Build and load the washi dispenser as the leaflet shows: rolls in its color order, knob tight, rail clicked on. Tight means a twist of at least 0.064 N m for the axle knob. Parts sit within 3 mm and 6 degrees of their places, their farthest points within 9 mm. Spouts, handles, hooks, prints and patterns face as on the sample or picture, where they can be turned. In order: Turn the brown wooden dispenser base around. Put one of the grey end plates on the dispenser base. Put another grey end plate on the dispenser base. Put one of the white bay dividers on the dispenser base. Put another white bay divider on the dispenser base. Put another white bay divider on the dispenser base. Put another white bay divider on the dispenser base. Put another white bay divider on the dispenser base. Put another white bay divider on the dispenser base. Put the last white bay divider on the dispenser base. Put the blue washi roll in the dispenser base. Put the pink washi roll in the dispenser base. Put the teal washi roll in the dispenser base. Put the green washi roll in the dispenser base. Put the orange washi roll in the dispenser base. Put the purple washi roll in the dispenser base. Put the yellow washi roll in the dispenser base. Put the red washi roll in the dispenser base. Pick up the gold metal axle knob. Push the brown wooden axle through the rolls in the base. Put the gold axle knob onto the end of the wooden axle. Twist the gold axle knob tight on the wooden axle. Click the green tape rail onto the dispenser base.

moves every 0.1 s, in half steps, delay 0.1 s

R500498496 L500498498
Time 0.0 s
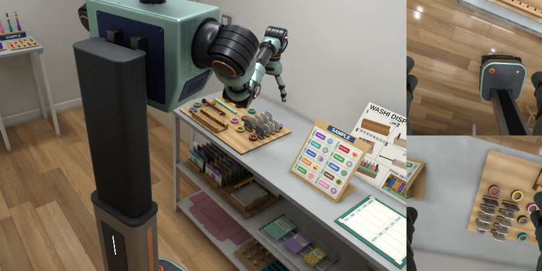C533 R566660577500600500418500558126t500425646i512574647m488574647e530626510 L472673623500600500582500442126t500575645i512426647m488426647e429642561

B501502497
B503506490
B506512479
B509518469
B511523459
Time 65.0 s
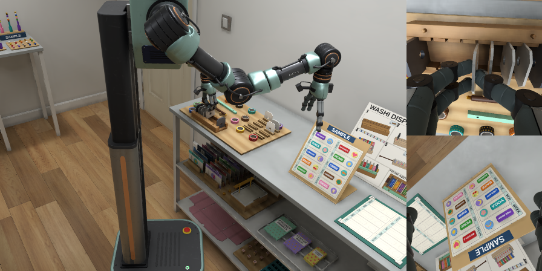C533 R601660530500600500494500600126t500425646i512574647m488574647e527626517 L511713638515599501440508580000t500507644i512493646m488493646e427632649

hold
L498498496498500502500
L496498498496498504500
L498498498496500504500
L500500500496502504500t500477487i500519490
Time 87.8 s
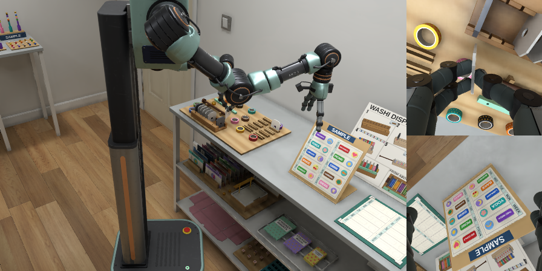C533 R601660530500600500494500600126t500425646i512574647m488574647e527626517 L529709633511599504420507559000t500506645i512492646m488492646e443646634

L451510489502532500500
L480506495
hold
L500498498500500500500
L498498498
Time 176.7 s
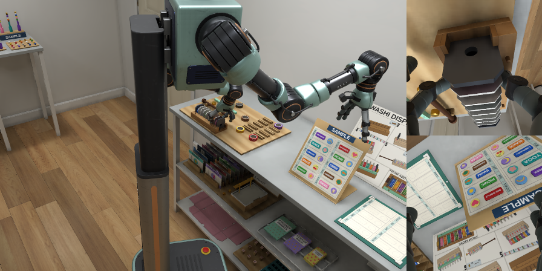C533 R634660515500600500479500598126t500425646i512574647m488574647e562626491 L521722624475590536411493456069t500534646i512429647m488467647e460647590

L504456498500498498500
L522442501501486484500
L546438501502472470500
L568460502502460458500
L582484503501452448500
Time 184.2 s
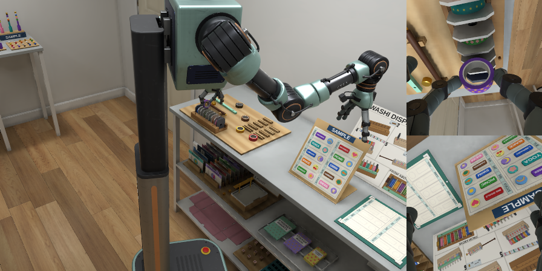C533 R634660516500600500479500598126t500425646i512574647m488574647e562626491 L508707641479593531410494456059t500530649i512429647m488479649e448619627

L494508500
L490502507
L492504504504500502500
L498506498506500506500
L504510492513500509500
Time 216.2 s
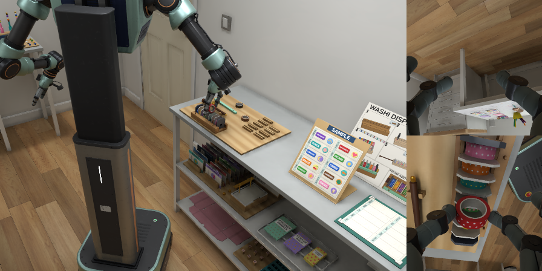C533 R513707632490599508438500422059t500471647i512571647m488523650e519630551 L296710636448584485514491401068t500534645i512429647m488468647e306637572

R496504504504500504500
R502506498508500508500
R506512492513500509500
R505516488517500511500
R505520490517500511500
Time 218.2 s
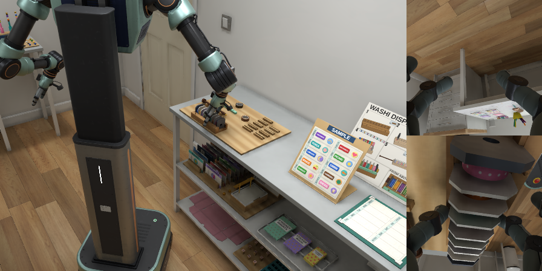C533 R514722632478595523438504422070t500462647i512571647m488528650e516631548 L296710636448584485514491401068t500534645i512429647m488468647e306637572

Rm500509501
hold
Rm500504501
Rm500501501
Rm500499501
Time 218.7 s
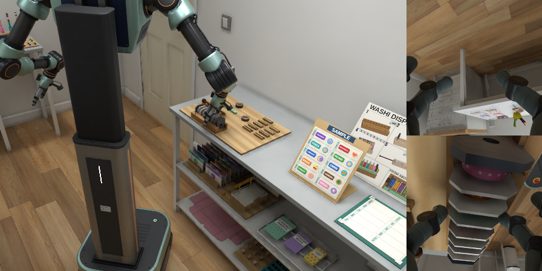C533 R514721632478595523438504422074t500461647i512571647m488532650e516631548 L296710636448584485514491401068t500534645i512429647m488468647e306637572

Rm500497501
Rm500495501
Rm500495500 Lt500506502m500494501
Rm500494499 Lt500520504i500499500m500480503
Rm500496499 Lt500533502i500497499m500471502
Rm500498499 Lt500531499m500465498
Rm500501499 Lt500524497i500498500
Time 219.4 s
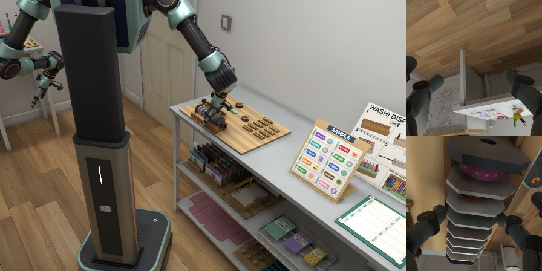C533 R514721631478595523438504422071t500461647i512571647m488528650e516631548 L296710636448584485514491401094t500551649i512428647m488451650e306637572

Rm500503499 Lt500513497
Rm500504499
Rm500505500
R500496500m500505501 Lm500499500
R500480500m500502501
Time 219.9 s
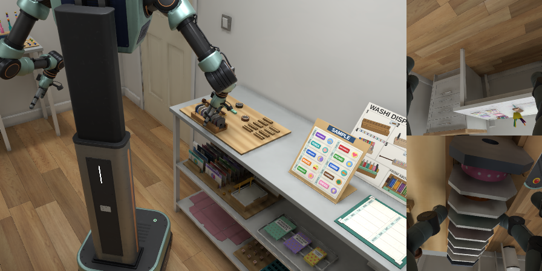C533 R514722632478595523438504422073t500461647i512571647m488530649e516631548 L296710636448584485514491401126t500575646i512426647m488427647e306637572

R500464498t500501500
R498458498t500503500m500499499
R498460498t500504499m500501499
R500476500t500504499m500502499
R500490500m500502499
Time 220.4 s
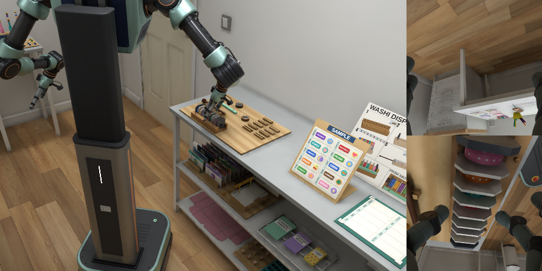C533 R514713632478595523438505422071t500463646i512571647m488532649e522625546 L296710636448584485514491401126t500576645i512426647m488426647e306637572

Rm500501499
Rt500501500m500500499
Rt500509500i500499500m500493499
Ri500490503m500491499
Rt500509500i500490503m500491499
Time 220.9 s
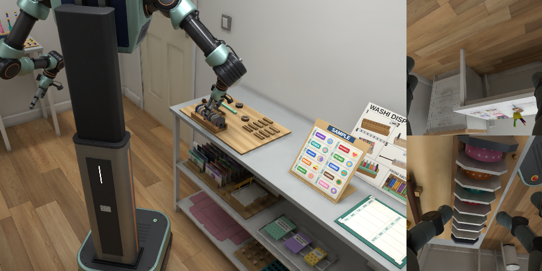C533 R514712632478595523438504422064t500469646i512570647m488531648e523624546 L296710636448584485514491401126t500576645i512426647m488426647e306637572

Ri500490503m500493499
Ri500490502
Ri500490502
Ri500490502m500499500
Ri500490501
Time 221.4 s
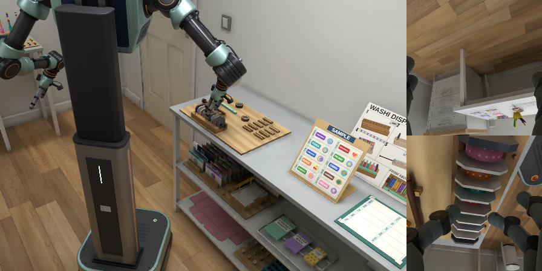C533 R514712632478595523438504422046t500476646i512555651m488523647e523624546 L296710636448584485514491401126t500576645i512426647m488426647e306637572

Ri500490501
Ri500490501
Ri500490500
Ri500492500
hold
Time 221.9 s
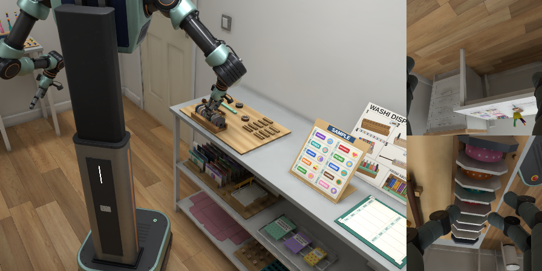C533 R514712632478595523438504422039t500476646i512540652m488523647e523624546 L296710636448584485514491401126t500576645i512426647m488426647e306637572

R498498500500502500500i500495499 Lt500495500i500504500m500504500
R498496504500514500500i500496499 Lt500488500i500512500m500512500
R500494508498528500500i500496499 Lt500488500m500512500
R499494516496546502500i500496499 Lt500490499i500510499m500511499
R499492522494562504500i500496499 Lt500493500i500510500m500511500
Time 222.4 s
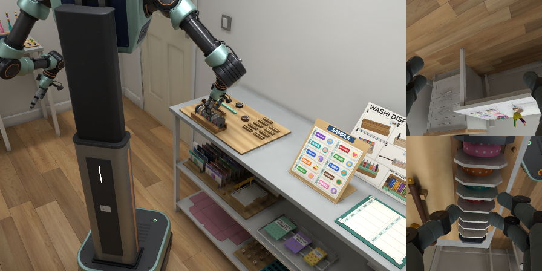C533 R514712633481595525427503432035t500476646i512534651m488523647e523624546 L296710636448584485514491401109t500564646i512437647m488438647e306637572

R499490526494574504500i500497499 Lt500494500i500511500m500511500
R499490526496578504500i500497499 Lt500494500i500512500m500512500
R497492526496578504500i500497499 Lt500494500i500511500m500512499
R498494528496580504500i500497498 Lt500493500i500511496m500512494
R500494528500580506500i500497498 Lt500492500i500511490m500512488
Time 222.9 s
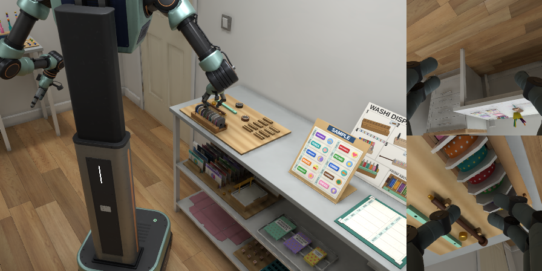C533 R514710641496596528400498494033t500476646i512529649m488523647e517630547 L296710636448584485514491401084t500555646i512453647m488455646e306637572

R500496528502580506500i500497498 Lt500491500i500513485m500512486
R500496528504578506500i500497498 Lt500491496i500511487m500511489
R500498528506578508500i500498499 Lt500491492i500511492m500510494
R500498528506578508500 Lt500491489i500510497m500510498
R500498528508580508500 Lt500488487i500506499m500505499
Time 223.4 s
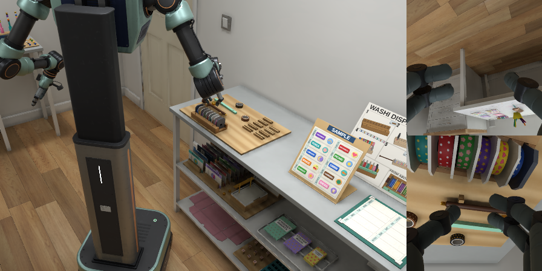C533 R515709649512595529422491562031t500476646i512525647m488523647e505640553 L296710636448584485514491401051t500541641i512472631m488473631e306637572

R500500528512578507500 Lt500489491i500505500m500505500
R502500528514578507500 Lt500491495i500504500
R502498528516576507500 Lt500494498
R500498530516576507500 Lt500495500
R500498530518576507500 Lt500496500i500499500
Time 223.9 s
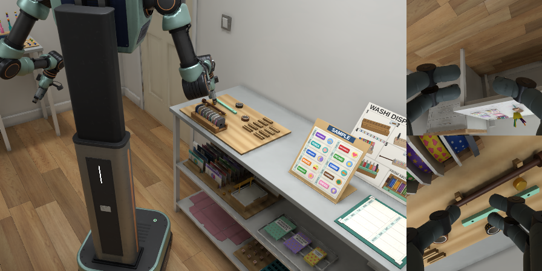C533 R515709657525593526483477596031t500476646i512525647m488523647e493648561 L296710636448584485514491401031t500527629i512479630m488479631e306637572

R502500530522578507500 Lt500494499i500501499m500502499
R502500528524576507500 Lt500497500i500500501m500501500
R499498526522568507500 Lt500498499i500503499m500503499
R501498516514542503500 Lt500500501i500500501m500499500
hold
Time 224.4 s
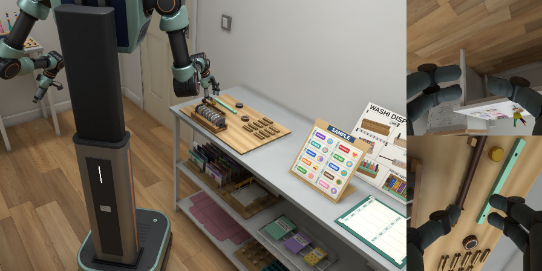C533 R515709665536590524546461580031t500476646i512525647m488523647e484652571 L296710636448584485514491401024t500521629i512480630m488481630e306637572

R500498498502502500500
Li500499500
hold
R500500500502504500500
R501500512512530503500
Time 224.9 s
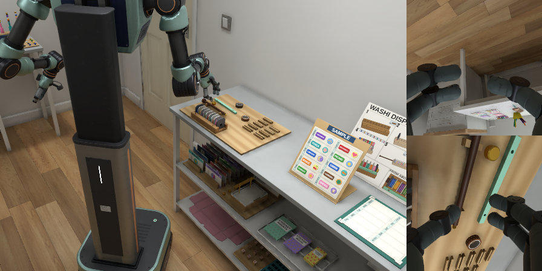C533 R515709665537590524549460578031t500476646i512525647m488523647e483652572 L296710636448584485514491401026t500522630i512479631m488479630e306637572

R501498524522558505500
R502498530530570506500
R500500532534572506500
R502504528534570506500
R502508528536568506500
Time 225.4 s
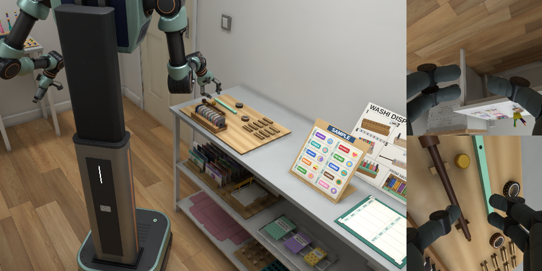C533 R515710672545586523582450529031t500476646i512525647m488523647e478653580 L296710636448584485514491401026t500522630i512479631m488479630e306637572

R502514530538566506500
R502518530540566506500
R502524530544568506500
R500526530544564506500
R500528530544562506500
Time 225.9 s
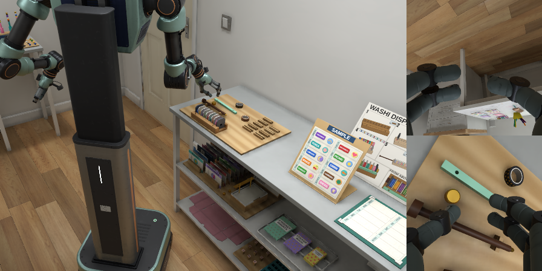C533 R516715681554581523580458458031t500476646i512525647m488523647e472652589 L296710636448584485514491401026t500522630i512479631m488479630e306637572

R501528526542554506500
R501530516530538504500
R500530508516522503500
R500516502506510502500
hold
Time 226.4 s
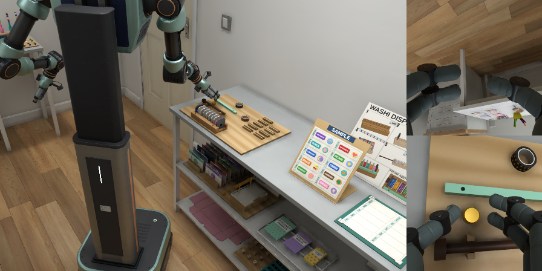C533 R516723686560577523560476423031t500476646i512525647m488523647e470650599 L296710636448584485514491401026t500522630i512479631m488479630e306637572

R500498498502500500500
hold
hold
R502510498
R504520496
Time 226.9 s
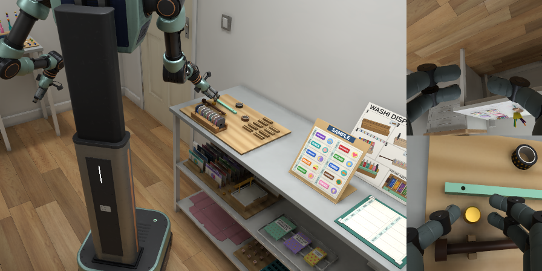C533 R516723686560577523559477423031t500476646i512525647m488523647e470650599 L296710636448584485514491401026t500522630i512479631m488479630e306637572

R504522496
R502518496
R500512496
R500506498
hold
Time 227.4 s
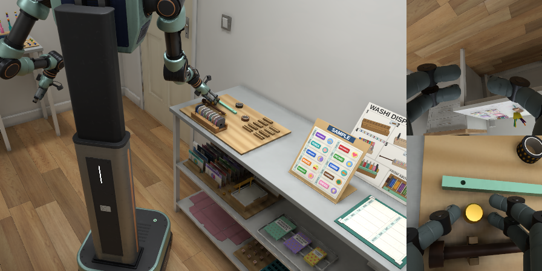C533 R516728686560576523559477423030t500476646i512525647m488523647e471649601 L296710636448584485514491401026t500522630i512479631m488479630e306637572

hold
Rt500499500
Rt500498500
Rt500500501m500494500
Rt500508501
Rm500494500
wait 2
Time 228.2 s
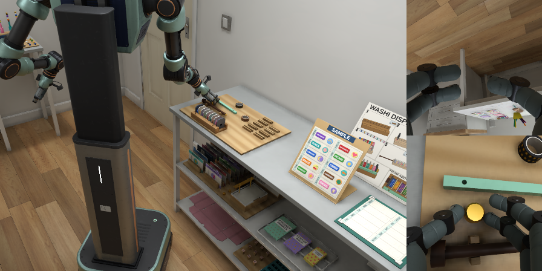C533 R516728686560577524559477423023t500481646i512525647m488518647e471649601 L296710636448584485514491401026t500522630i512479631m488479630e306637572

Rm500496499
Rm500494498
Rm500492498
Rm500491497
Rm500491497
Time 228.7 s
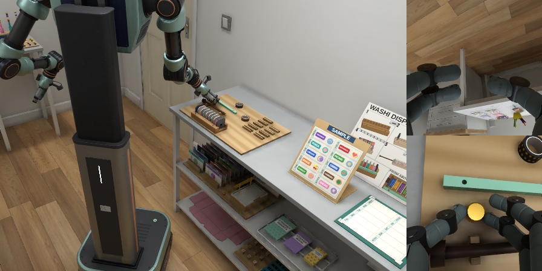C533 R516728686560577524559477423021t500482647i512525647m488517647e471649601 L296710636448584485514491401026t500522630i512479631m488479630e306637572

hold
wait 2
Rm500492497
hold
hold
R502486496
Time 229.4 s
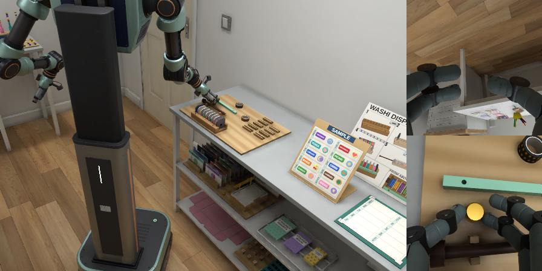C533 R516728686560577523559477423021t500482647i512525647m488516646e471649601 L296710636448584485514491401026t500522630i512479631m488479630e306637572

R502468498
R502448500m500501501
R500440498m500502501
R500446496m500502501
R500460496
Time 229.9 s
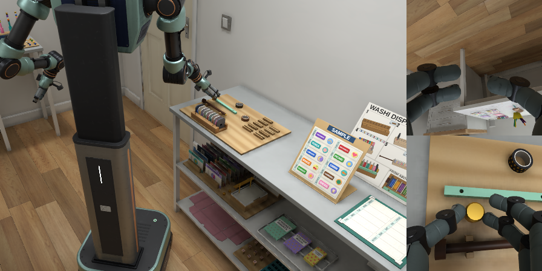C533 R516719686560577523559477423022t500482647i512525647m488518647e470650597 L296710636448584485514491401026t500522630i512479631m488479630e306637572

R502478500m500497499
R502492500m500495498
hold
hold
hold
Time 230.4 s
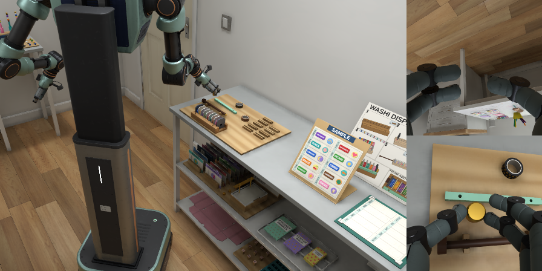C533 R516713686560577523559477423021t500483647i512525647m488518647e470651595 L296710636448584485514491401026t500522630i512479631m488479630e306637572

hold
B500499498
B501498490
B502496480
B503493468
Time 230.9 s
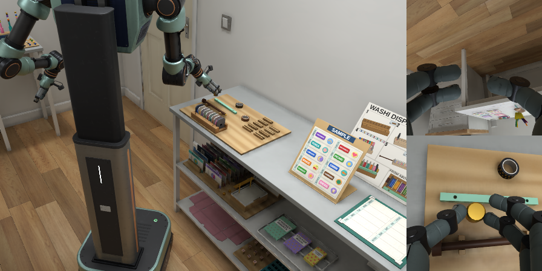C533 R519713684561577522558477422021t500483647i512525647m488518647e471651595 L297710638448584486512491401026t500522630i512479631m488479630e306637573

R504500500500498500500 B504491459
B504489449
R504500496500500500500 B505487441
B505485435
B506484428
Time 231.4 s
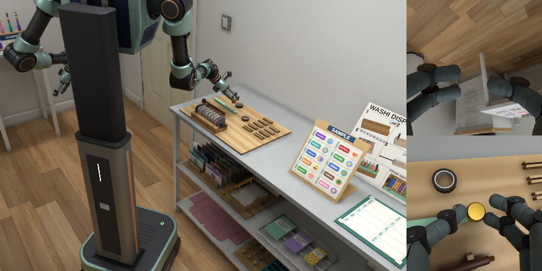C533 R544713663564576511543476413021t500483647i512525647m488518647e480651585 L318710658446584495494491401026t500522630i512479631m488479630e314637590

B506483423
B506483423
B506482422
B506482422
B506483424
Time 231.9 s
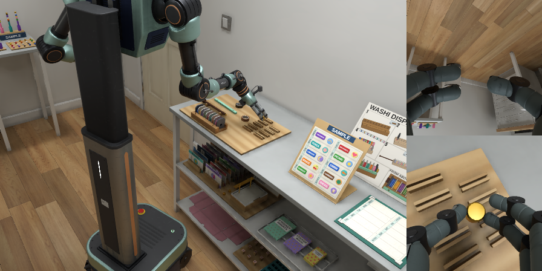C533 R576713619564577492516477404021t500483647i512525647m488518647e492651564 L359710680447584511465491407026t500522630i512479631m488479630e334637617

R498498498 B506484426
B505485431
B505487438
B504488444
B504490453
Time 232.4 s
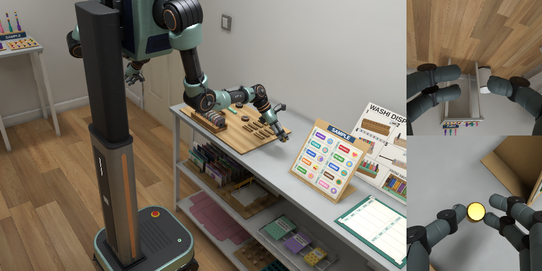C533 R593714575560577476491477403021t500483647i512525647m488518647e497651543 L398710690452584525442491419026t500522630i512479631m488479630e359637635

B503491462
B503494473
B502496483
hold
hold
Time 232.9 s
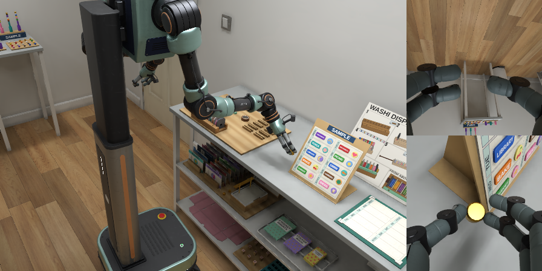C533 R596714555557577470480477405021t500483647i512525647m488518647e497651532 L415710690455584530434491426026t500522630i512479631m488479630e372637641

hold
hold
hold
hold
L522498495498500498500
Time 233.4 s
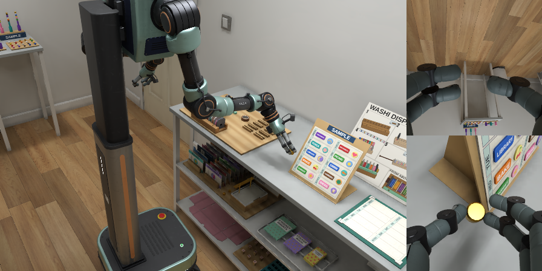C533 R596713556557576469480477405021t500483647i512525647m488518647e497651532 L415710691455584530434491426026t500522630i512479631m488479630e372637642

L545500489496502494500
L575504486493504488500
L599508483489506487500
L613510480487506485500
L621510477487506485500
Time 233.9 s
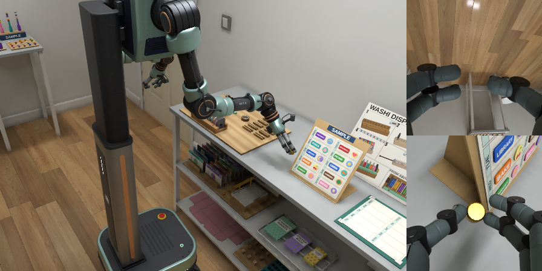C533 R596713556557576469480477405021t500483647i512525647m488518647e497651532 L434712688463589525431491428026t500522630i512479631m488479630e384644637

L621510477489506483500
L621510479489506483500
L621510479487506483500
L617510480487506485500
L621510477487504483500
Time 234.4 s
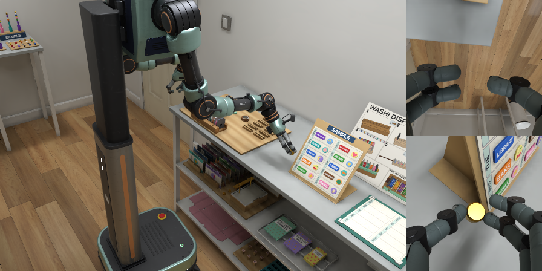C533 R596713555557576469480477405021t500483647i512525647m488518647e497651532 L467715682478596516426494433026t500522630i512479631m488479630e410652631

L619510477487504483500
L619510479487506483500
L617510480489506483500
L617510480489506483500
L605510480489506485500
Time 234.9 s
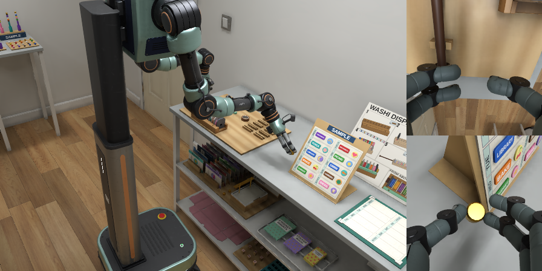C533 R596713555557577469480477405021t500483647i512525647m488518647e497651532 L500719677493600505422498437026t500522630i512479631m488479630e435651632

L571516488491504488500
L536522494
L510516497498500496500
hold
hold
